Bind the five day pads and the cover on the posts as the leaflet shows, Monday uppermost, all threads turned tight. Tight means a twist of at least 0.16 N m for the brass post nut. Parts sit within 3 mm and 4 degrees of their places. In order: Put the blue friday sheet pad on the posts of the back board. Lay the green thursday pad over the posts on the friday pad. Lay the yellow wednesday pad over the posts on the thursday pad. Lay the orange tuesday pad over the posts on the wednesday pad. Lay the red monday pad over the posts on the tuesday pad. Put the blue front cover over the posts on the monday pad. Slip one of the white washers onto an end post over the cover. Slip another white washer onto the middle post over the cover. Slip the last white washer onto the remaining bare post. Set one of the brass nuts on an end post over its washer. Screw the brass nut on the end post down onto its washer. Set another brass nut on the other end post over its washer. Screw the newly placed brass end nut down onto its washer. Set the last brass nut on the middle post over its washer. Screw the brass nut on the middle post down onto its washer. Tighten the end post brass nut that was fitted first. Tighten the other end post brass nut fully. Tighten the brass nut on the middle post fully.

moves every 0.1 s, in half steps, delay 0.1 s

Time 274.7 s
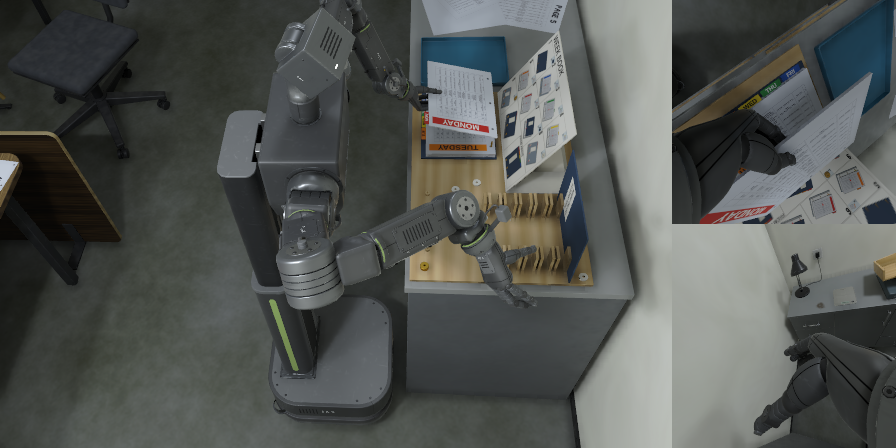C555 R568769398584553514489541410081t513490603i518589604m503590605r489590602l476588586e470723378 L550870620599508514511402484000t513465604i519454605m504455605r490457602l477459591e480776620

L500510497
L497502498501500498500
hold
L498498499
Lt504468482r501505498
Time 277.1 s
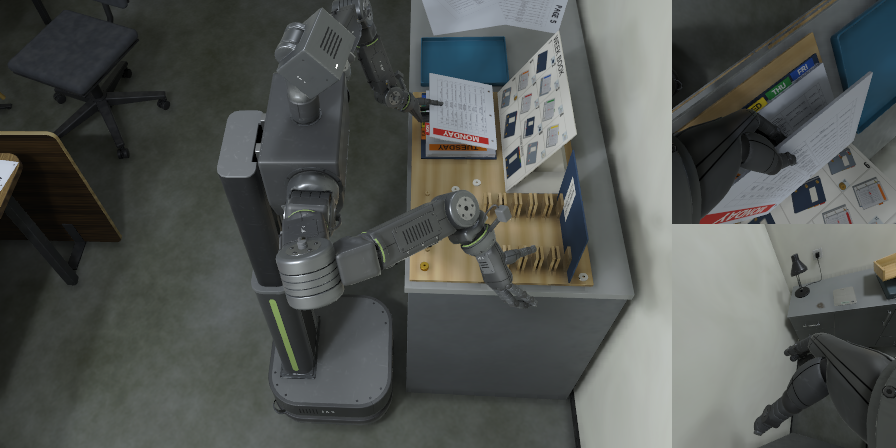C555 R568769398584553514489541410081t513490603i518589604m503590605r489590602l476588586e470723378 L551882619599508513510402485000t513466604i519455605m504455605r490457602l477459591e487785617

L497512498
hold
L498500499500500500500
hold
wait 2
L498498499500500500500t502483493i499511496m500503499r500502499
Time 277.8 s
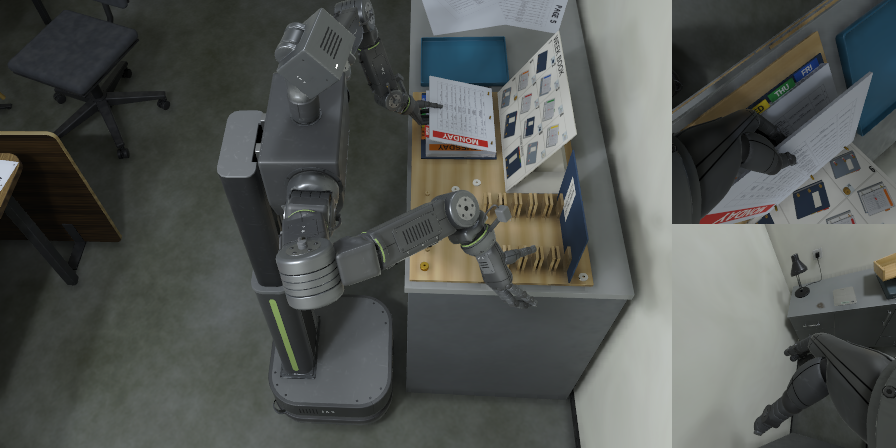C555 R568769398584553514489541410081t513490603i518589604m503590605r489590602l476588586e470723378 L551884619599508513510402485000t513466604i519455605m504455605r490457602l477459591e488787616

Lt500499500i500501500m500501500r500501500
Lt500501500i500499500m500499500r500499500l500499500
Lt499501500i500498500m500498500r500498500l500498500
Lt499501499i500498499m500497499r500497500l500497500
Lt500502499i500497499m500497499r500497500l500496500
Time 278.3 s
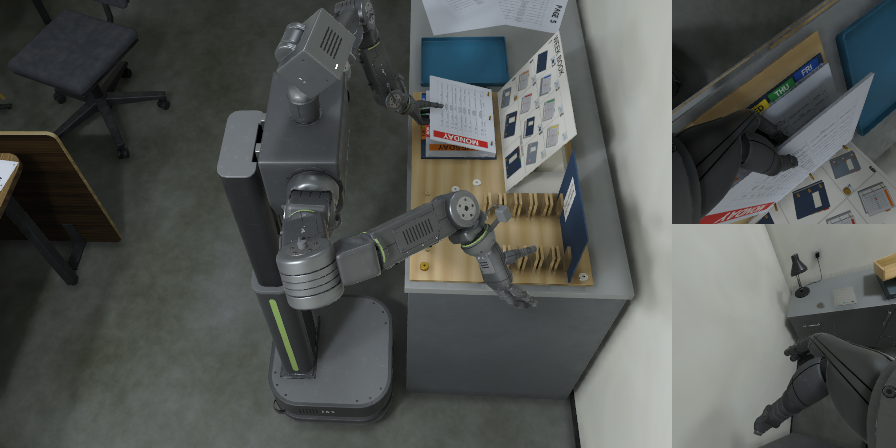C555 R568769398584553514489541410081t513490603i518589604m503590605r489590602l476588586e470723378 L551884619599509513510402486003t514468605i519452606m503453605r490455602l477457591e489787616

Lt500506499i500495499m500494500r500493500l500490500
Lt499505500i499495500
Li499496500
Li498498500r500498500l500497500
L496500499496498502500i498500500
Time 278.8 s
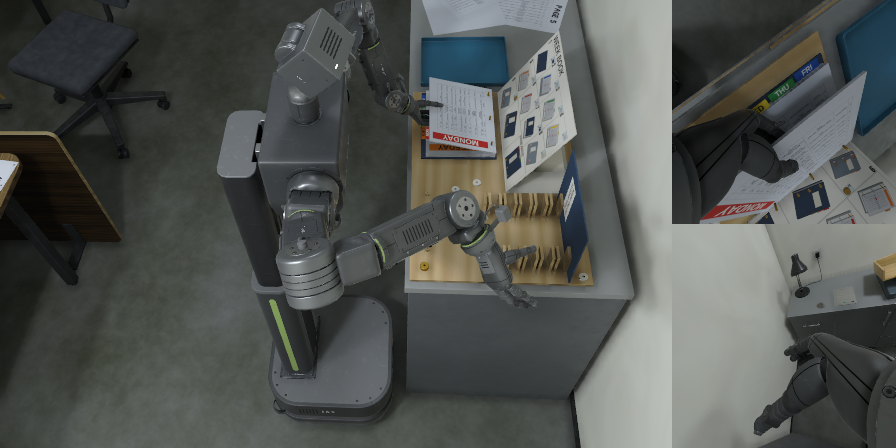C555 R568769398584553514489541410081t513490603i518589604m503590605r489590602l476588586e470723378 L551884619599508513510402486016t513474604i518445605m503446605r489448602l477447591e489787616

L493508499488498509500
L490516500479496517500i500502500m500501500
L486522502472496524500
L480524502473496532500i501502500m500501500
L473522502479496537500
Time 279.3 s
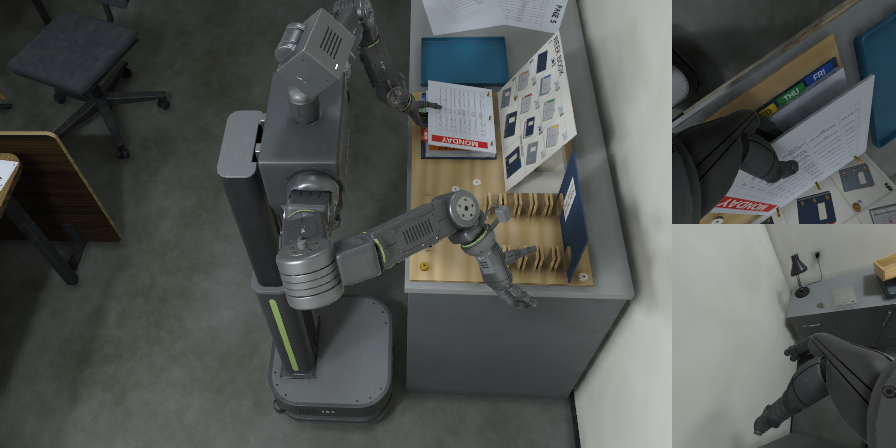C555 R568769398584553514489541410081t513490603i518589604m503590605r489590602l476588586e470723378 L550887619597519513520402497016t512474604i517446605m503446605r489447602l477446591e488786616

L460516502487498536500m500501500
L448508502492500527500i500502500
L431502505i500501500l499500500
L417494506498500509500m500501500
L421472504499498504500l500501500
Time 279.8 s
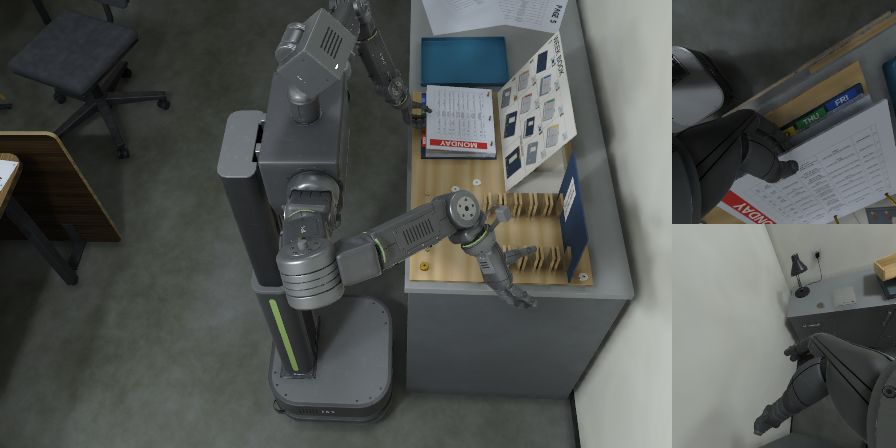C555 R568769398584553514489541410081t513490603i518589604m503590605r489590602l476588586e470723378 L540891620591539512539408506014t512474604i518448605m503447605r489447602l477445592e486783618

L444440500497496500500
L477430490492488501500
L507446478484476501500
L524470466476466502500
L533484460473462502500
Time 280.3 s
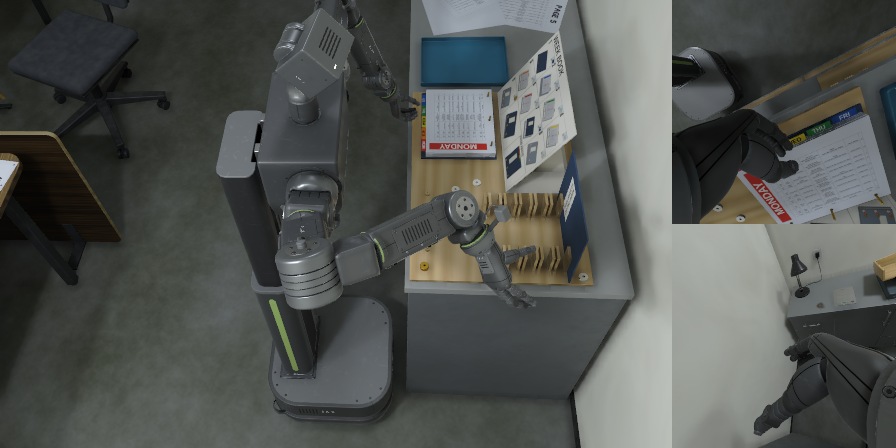C555 R567768398584553514489541410081t513490603i518589604m503590605r489590602l476588586e470722378 L532881619589542518539409514014t512474604i518448605m503448605r489447602l477446592e476773620

L535488459473460502500
L534486456473460502500
L534484453472460504500
L534482450472460504500
L534482450472460504500
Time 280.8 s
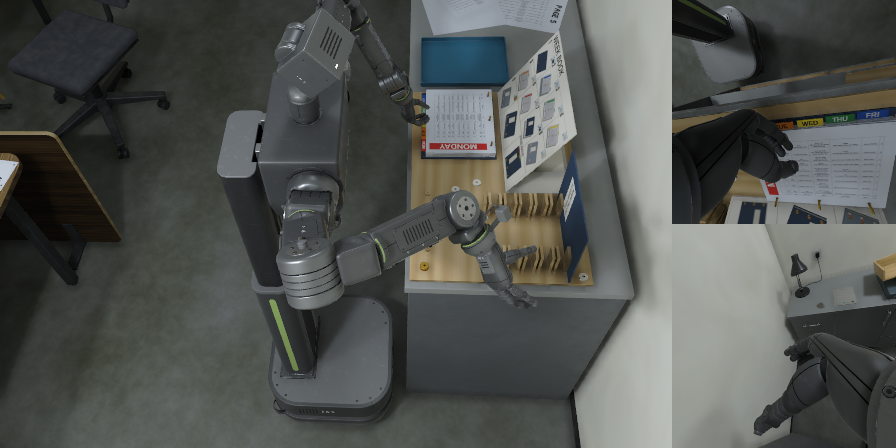C555 R568769398584553514489541410081t513490603i518589604m503590605r489590602l476588586e470722378 L540879611581548534533415542014t512474604i518448605m503448605r489447602l477446592e478774620

L533480447472460504500
L535476449472458504500
L534474446472458504500
L534472443473460502500
L534468440473460502500
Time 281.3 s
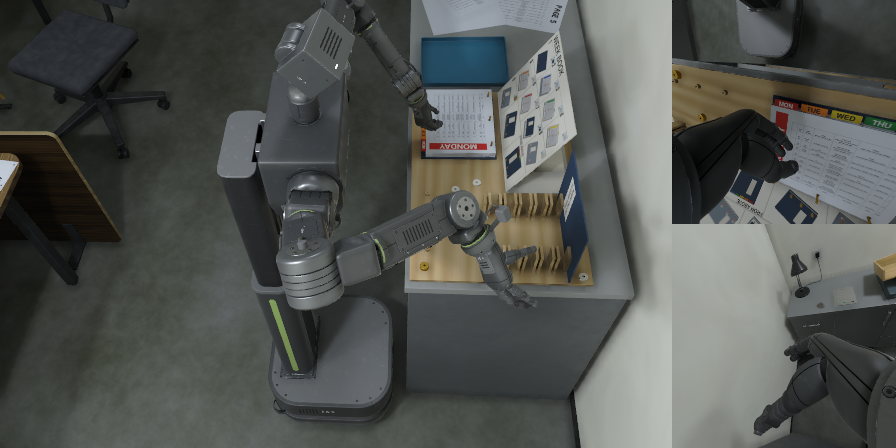C555 R568769398584553514489541410081t513490603i518589604m503590605r489590602l476588586e470723378 L547875601567558545519427566014t512474604i518448605m503448605r489447602l477446592e481775619

L533466437473460502500
L535464436472460504500
L536462434472460504500
L537462433472460504500
L538460431470460502500
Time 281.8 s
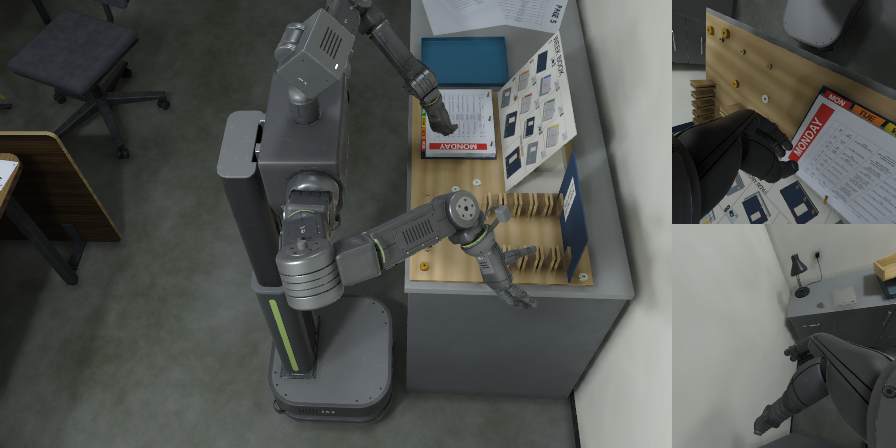C555 R568769398584553514489541410081t513490603i518589604m503590605r489590602l476588586e470723378 L554868588552569550498442581014t512474604i518448605m503448605r489447602l477446592e485777619

L539458429472460504500e537508491
L541456428472460504500e543508487
L543456425472460504500e551508484
L543456425472460504500
L547456423472460504500
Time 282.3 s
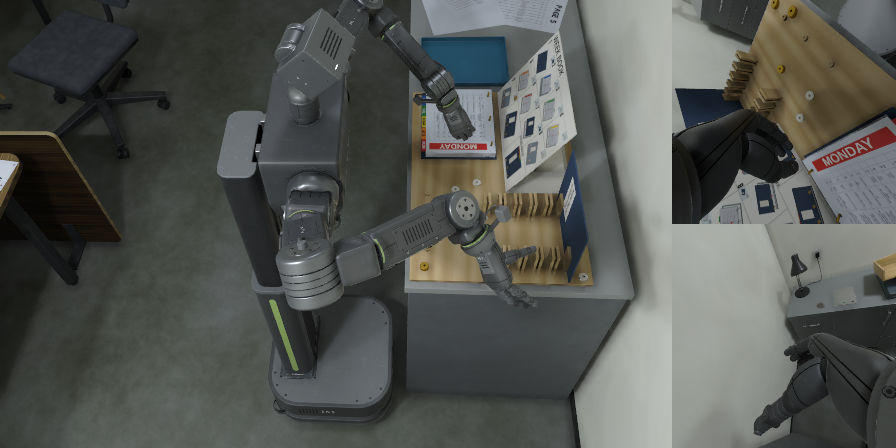C555 R568769398584553514489541410081t513490603i518589604m503590605r489590602l476588586e470723378 L562860573535580548475459588014t512474604i518448605m503448605r489447602l477446592e493779616

L549456424472460504500
L552458424472460504500
L553458422472460504500
L556460422472460504500
L558462421472460504500
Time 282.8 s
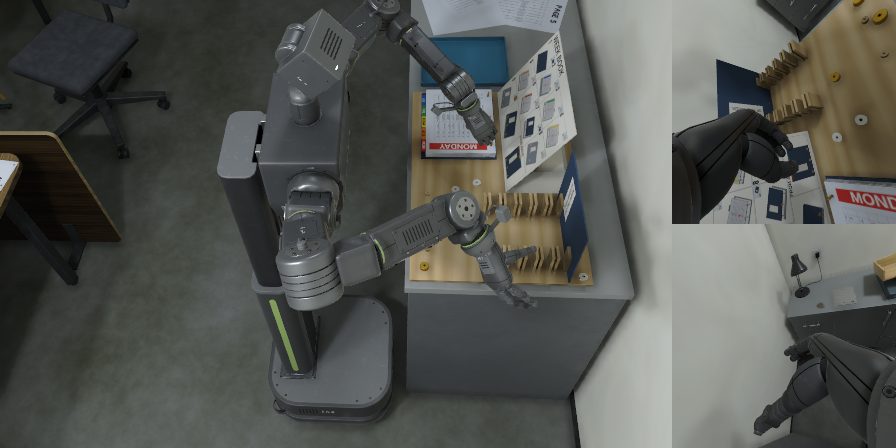C555 R568769398584553514489541410081t513490603i518589604m503590605r489590602l476588586e470723378 L573851557520590539450475583014t512474604i518448605m503448605r489447602l477446592e504782612

L563464422472460504500
L564466423472460504500
L566468425472460504500
L569470427472460504500
L572474427472460504500
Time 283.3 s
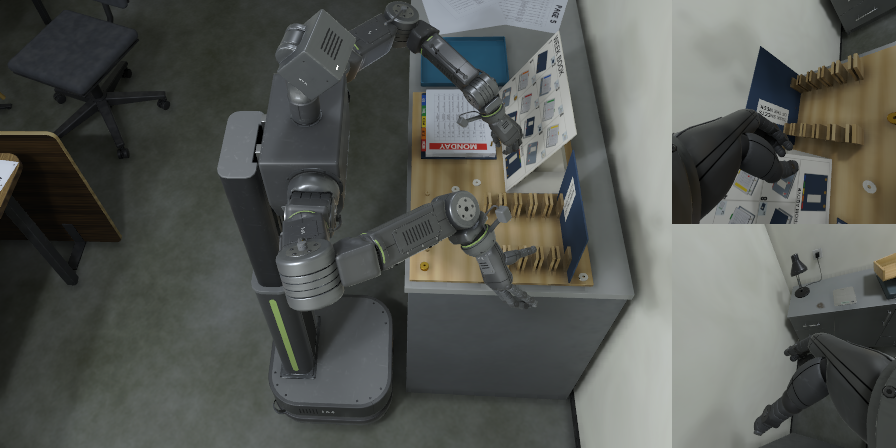C555 R568769398584553514489541410081t513490603i518589604m503590605r489590602l476588586e470723378 L586845540507597524428488569014t512474604i518448605m503448605r489447602l477446592e517786603

L575476429472460504500
L577480430472460504500
L580484433472460504500e555510429
L581486434472460504500
L582490437472460504500
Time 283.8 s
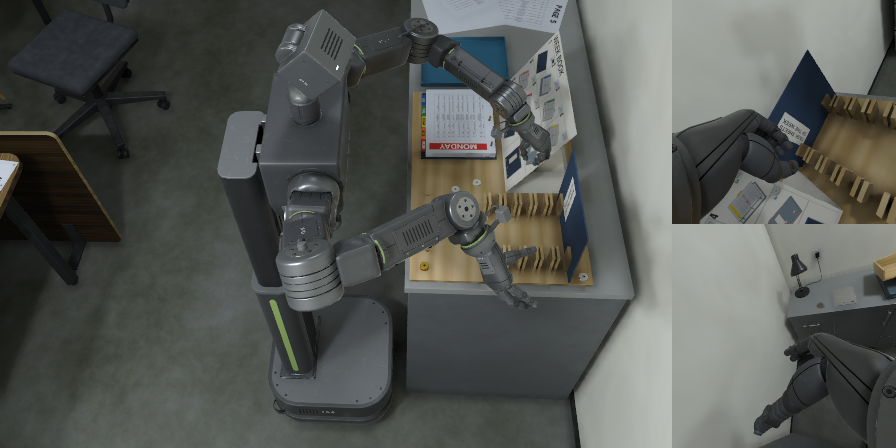C555 R568769398584553514489541410081t513490603i518589604m503590605r489590602l476588586e470723378 L603841525499600505412497547014t512474604i518448605m503448605r489447602l477446592e529789590

L585492439472460504500
L587496441472460504500
L590498443472460504500
L582500450475464503500
L570502458479468501500
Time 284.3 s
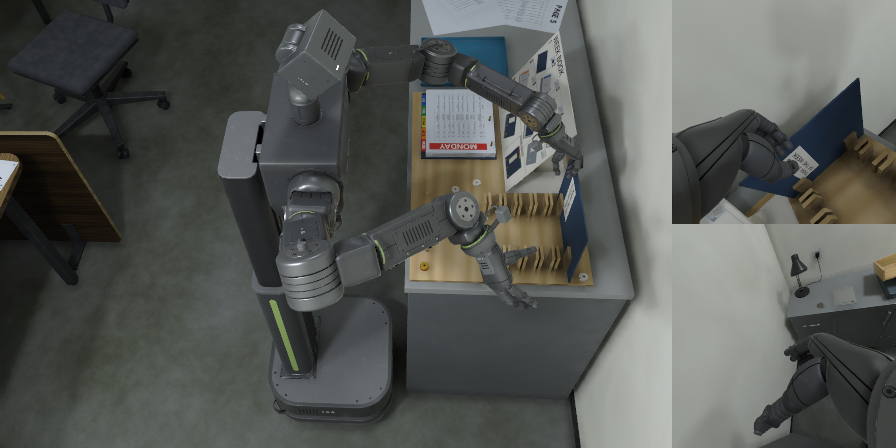C555 R568769398584553514489541410081t513490603i518589604m503590605r489590602l476588586e470723378 L621840511496599484402499520014t512474604i518448605m503448605r489447602l477446592e539792572

L549502472484478501500
L527502485
hold
hold
hold
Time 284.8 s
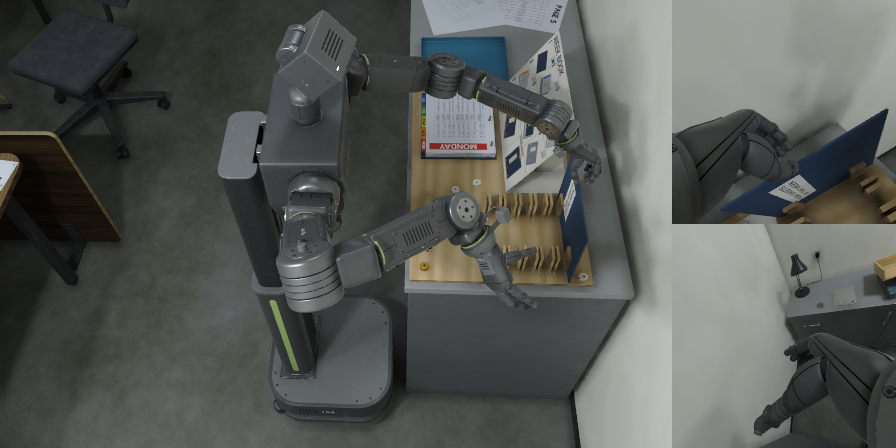C555 R568769398584553514489541410081t513490603i518589604m503590605r489590602l476588586e470723377 L630840506497597475400499508014t512474604i518448605m503448605r489447602l477446592e543792559

hold
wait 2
L496498505
hold
hold
L495500504
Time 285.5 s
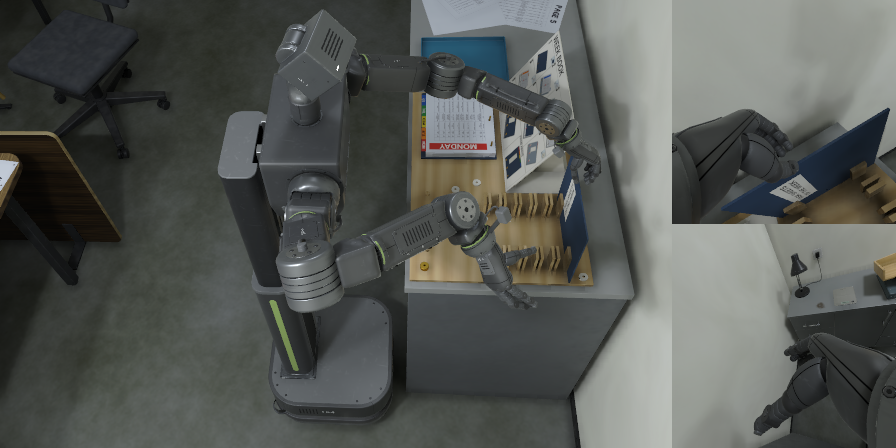C555 R568769398584553514489541410081t513490603i518589604m503590605r489590602l476588586e470723377 L630840506498597475400500508014t512474604i518448605m503448605r489447602l477446592e543792559

hold
hold
hold
L498518496500498500500
L497538490
L497558485
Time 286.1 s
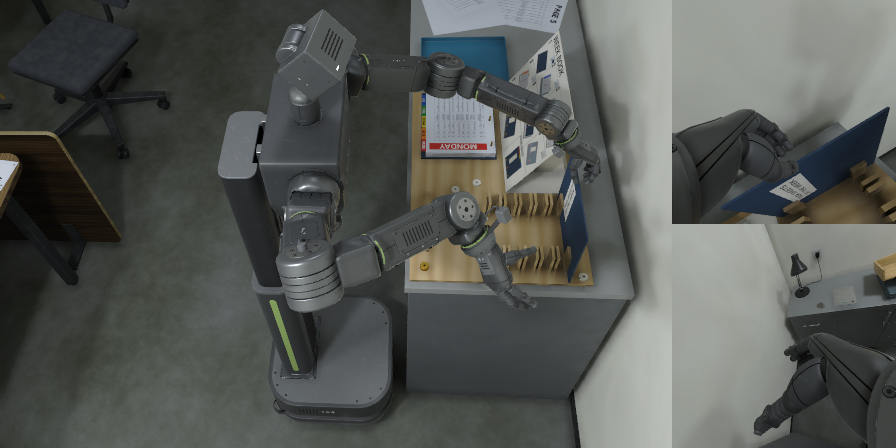C555 R568769398584553514489541410081t513490603i518589604m503590605r489590602l476588586e470723377 L629841506498597475400500508014t512474604i518448605m503448605r489447602l477446592e543793559

L496566482
L495566484
L494558485
L496538492501500498500
hold
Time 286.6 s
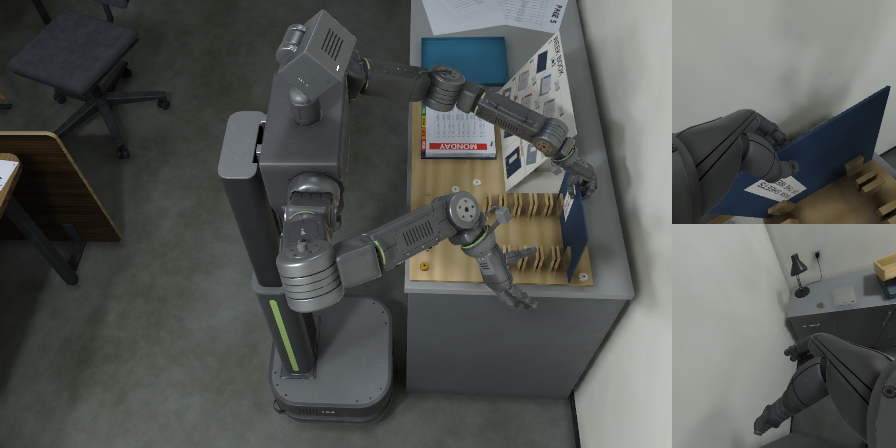C555 R568769398584553514489541410081t513490603i518589604m503590605r489590602l476588586e470723377 L629854503498597475400499507014t512474604i518448605m503448605r489447602l477446592e542798552

L497504500
L496500502
hold
hold
Lt500495500i500505500m500505500r500505500l500505500
hold
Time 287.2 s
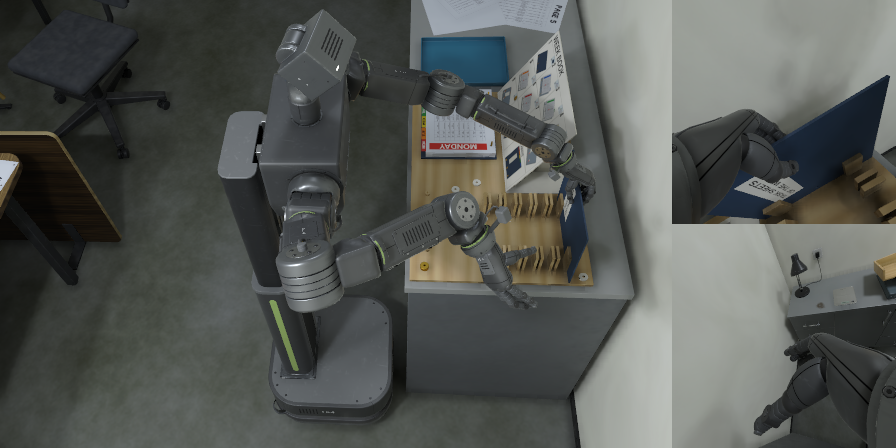C555 R568769398584553514489541410081t513490603i518589604m503590605r489590602l476588586e470723377 L629856502498597476400500507013t512474604i518448605m503448605r489447602l477446592e542799551

Lt500495500i500505500m500505500r500505500l500505500
Lt500495500i500506500m500505500r500506500l500505500
Lt500495500i500506500m500505500r500506500l500505500
Lt500497500m500501500r500505500l500505500
Lt502486494i499507497m500503498r500503499l500504500
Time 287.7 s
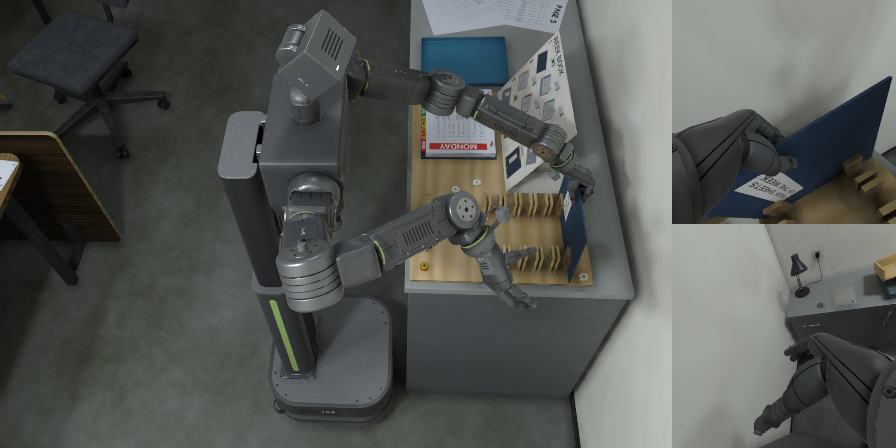C555 R568769398584553514489541410081t513490603i518589604m503590605r489590602l476588586e470723377 L629856502498597476400500508001t512469605i518455606m503455606r489455603l477455592e542799551

Lt504473486i498513493m501506496r501505498
Lt505465478i498517490m501509494r501507497l501502499
Lt505466479l501503499
L496484502t505466479i501518491m500509495
L496460502t505466480r502507497e507478513
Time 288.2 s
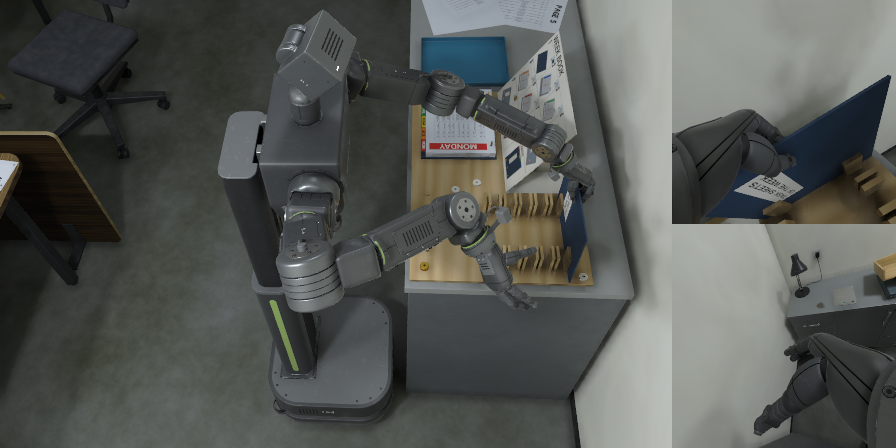C555 R568769398584553514489541410081t513490603i518589604m503590605r489590602l476588586e470723377 L629856502498597476400500508000t513467604i518456605m504456605r489456603l476456592e542799551

L496426502m500509496
L496394502l502503499
L490374503500500500500
L482366504499504502500
L455386506497514500500
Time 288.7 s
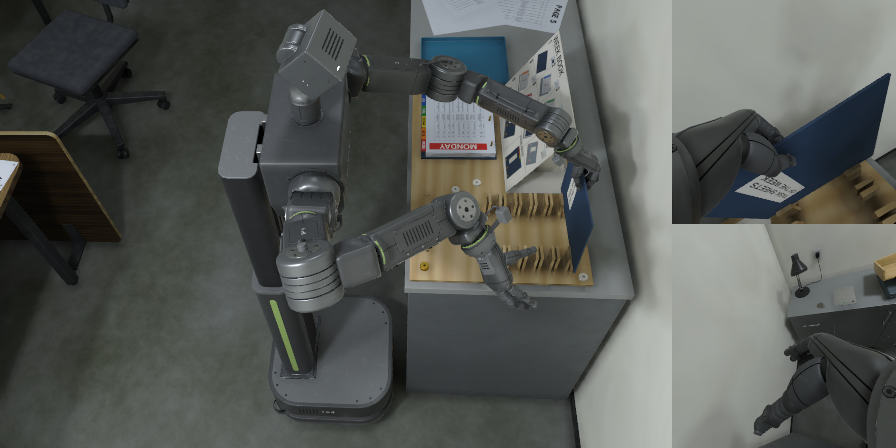C555 R568769398584553514489541410081t513490603i518589604m503590605r489590602l476588586e470723377 L629839502498597476400500508000t513467604i517456605m505456605r490456603l477456592e543793557

L423426508496528499500
L392464515495540496500i499521489r500502499l499501500e466500603
L377488521495546496500
L370498528497548498500t502469480i499523488
L370502534498550499500
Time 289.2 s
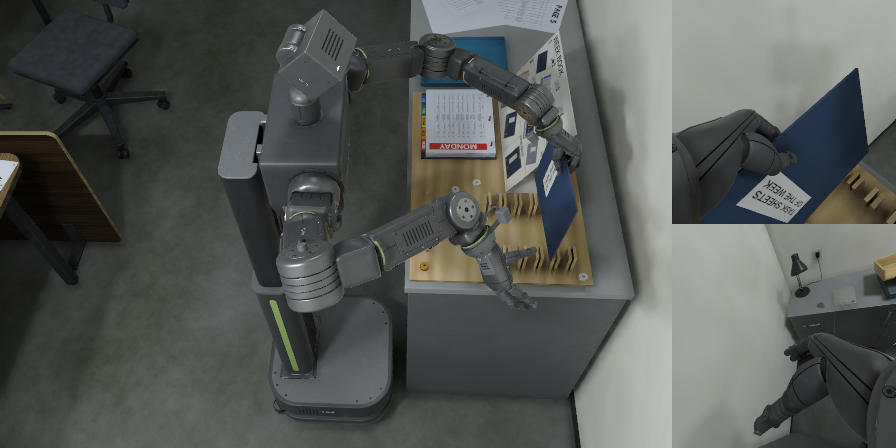C555 R568769398584553514489541410081t513490603i518589604m503590605r489590602l476588586e470723377 L612827504495596474405503530000t515465604i518454606m505456605r490459602l477459591e539789574

L371504539501550498500
L372506548506550499500t501469481i498522488r500503498l500501500
L373508556507548501500
L375508563510548500500e433484577
L379510571513548500500e431476573
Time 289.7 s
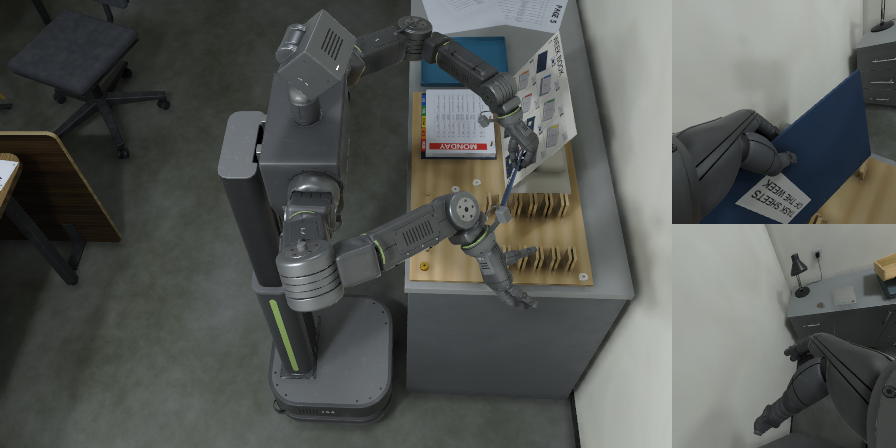C555 R568769398584553514489541410081t513490603i518589604m503590605r489590602l476588586e470723377 L586828513489597480420503560000t515465604i518454606m505456605r489459601l477460591e526790593

L383512576514546501500e429472569
L388514583517546501500
L393514589520544500500
L400516597524542501500t500469481r501503499
L404518601524540501500
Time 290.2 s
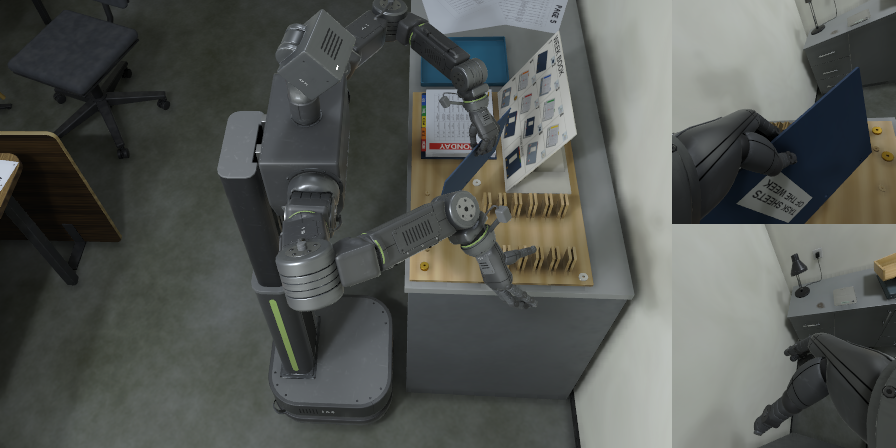C555 R568769398584553514489541410081t513490603i518589604m503590605r489590602l476588586e470723378 L562831530486599496443496582000t515465604i518454606m505456605r489459601l477460591e510785608

L411520605526538502500
L416520609527538501500
L423522612530538500500
L429524615533536500500
L437526618534536499500t499469482m499509495r501504498
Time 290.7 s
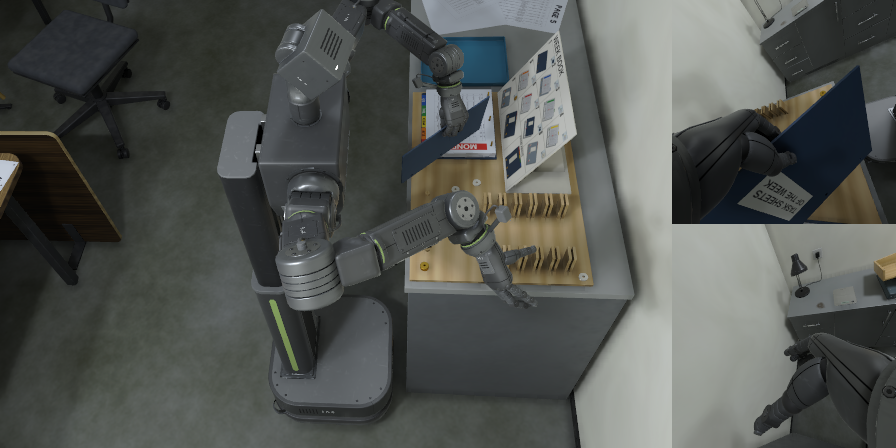C555 R568769398584553514489541410081t513490603i518589604m503590605r489590602l476588586e470723378 L545836553488598518467479592000t515465604i518454606m505456605r489459602l477460591e493777617

L441526619536536500500
L449528618537534498500
L455528614537534498500
L461528612537534498500t500468481i498521489m502507496
L467528608538534497500
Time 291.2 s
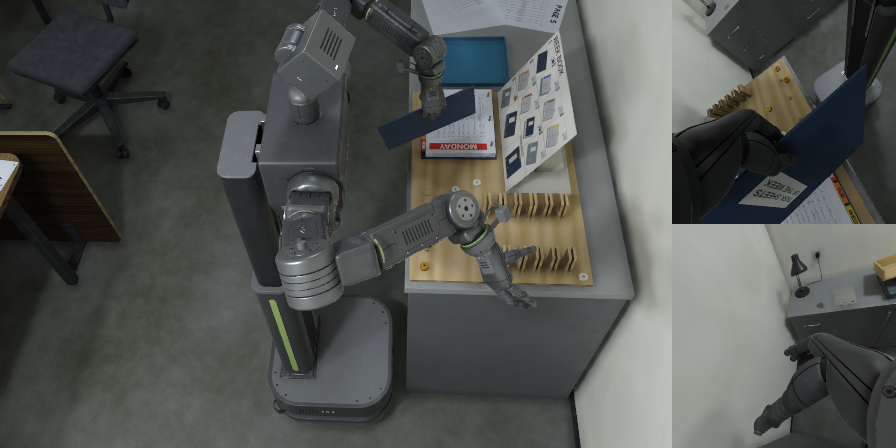C555 R568769398584553514489541410081t513490603i518589604m503590605r489590602l476588586e470723378 L535841578497590543488457589000t514466604i518455605m502457605r489459602l477460591e479770620

L473528603536534495500
L478530597538534494500
L485530592536534493500
L488530587536534493500t499468480m499508495
L493528581535536491500
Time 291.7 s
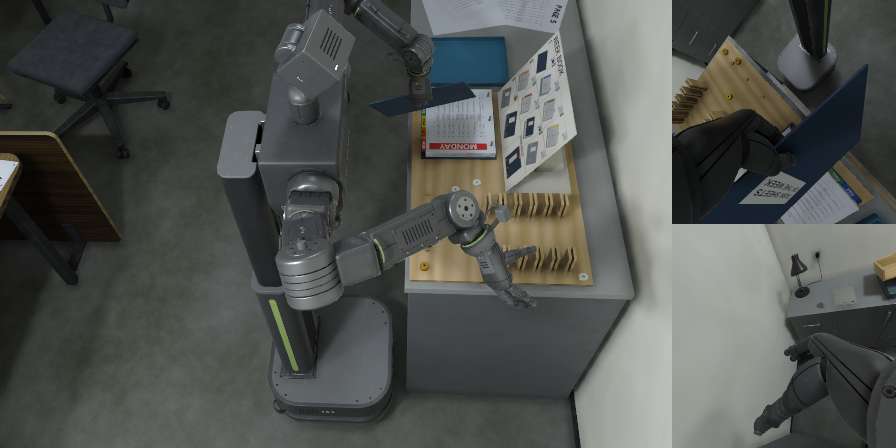C555 R568769398584553514489541410081t513490603i518589604m503590605r489590602l476588586e470723378 L531847599513576563506436576000t514466604i517455605m505456605r489459602l477460591e472765620

L496526573535536491500e490500500
L500528566533536493500
L503526561532536492500m502507497
L506528555531538489500
L508526549531538489500
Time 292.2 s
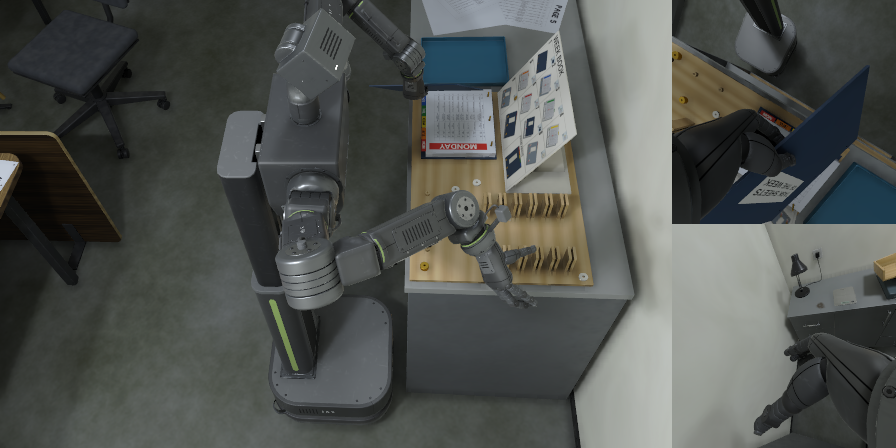C555 R568769398584553514489541410081t513490603i518589604m503590605r489590602l476588586e470723378 L532853614534559573519420556000t513466604i517455605m503456605r489459602l477460591e470764620

L510526543530540488500t500468481m500508496
L513526538529540489500
L516524532527542488500
L516524525526542490500
L517522521524542488500
